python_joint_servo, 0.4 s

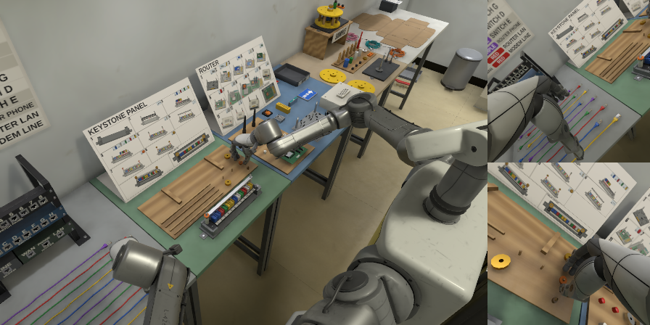R joints 60 52 -79 99 34 -58 77, 720 -211 37, 0 -1 -100, 100 1 0, 26, tips 15 30 134, 26 71 135, 7 72 135, -11 44 72. L joints 49 97 -62 130 59 -44 51, 562 397 191, -1 0 -100, -98 21 0, 104, tips 9 10 133, 25 -112 135, 6 -113 135, -11 -113 131. Torso joints 765. Base. Camera 122 562 995, 43 -57 -71, -77 -64 5
right.servo_j([1.047, 0.914, -1.386, 1.727, 0.602, -1.007, 1.353])
right.gripper.move(0.026)
right.move_thumb(0.015, 0.030, 0.134)
right.move_index(0.026, 0.071, 0.135)
right.move_middle(0.007, 0.072, 0.135)
right.move_ring(-0.011, 0.044, 0.072)
left.servo_j([0.858, 1.691, -1.084, 2.261, 1.038, -0.769, 0.884])
left.gripper.move(0.104)
left.move_thumb(0.009, 0.010, 0.133)
left.move_index(0.025, -0.112, 0.135)
left.move_middle(0.006, -0.113, 0.135)
left.move_ring(-0.011, -0.113, 0.131)
torso.move(0.765)
base.move(0.000, 0.000, 0.000)

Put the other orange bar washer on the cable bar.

right.servo_j([1.044, 0.904, -1.412, 1.705, 0.585, -0.981, 1.370])
right.gripper.move(0.013)
right.move_thumb(0.016, 0.035, 0.134)
right.move_index(0.026, 0.064, 0.135)
right.move_middle(0.007, 0.063, 0.135)
right.move_ring(-0.011, 0.044, 0.071)
left.servo_j([0.857, 1.691, -1.085, 2.261, 1.037, -0.768, 0.885])
